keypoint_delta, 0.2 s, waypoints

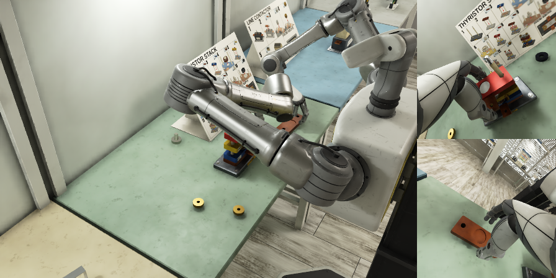R 335 938 1346, 0 100 0, 78 0 -63, 73, tips 11 7 134, 26 96 135, 7 96 136, -11 44 71. L 131 845 1138, 0 100 0, 83 0 -56, 84, tips 11 -2 134, 27 -102 135, 8 -102 135, -11 -46 60. Base. Camera 987, 0 62 79, 100 0 0

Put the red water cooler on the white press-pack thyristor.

R502520501506499495494499505t501505500i500495500m500495500r500500499 L500499500500499500500499501t500500500i500500500m500500500r500501501 B500500500
